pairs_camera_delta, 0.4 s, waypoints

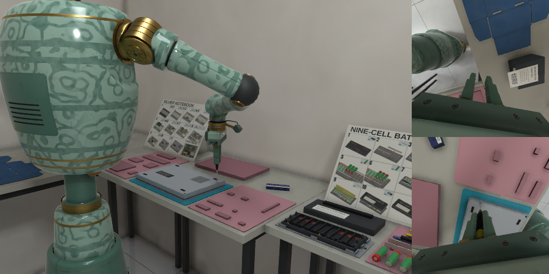R 44 89 1337, 0 97 23, -28 22 -94, 12. L -642 -38 1507, -1 97 23, -25 -23 94, 22. Base. Camera 506, 1 -97 -22

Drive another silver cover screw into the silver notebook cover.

R: position x=+0 y=+0 z=+1 rotation rx=+0.0 ry=-54.0 rz=-12.8 grip=-12 | L: position x=+0 y=+0 z=+0 | base forward=+0 left=+0 turn_left=+0.0
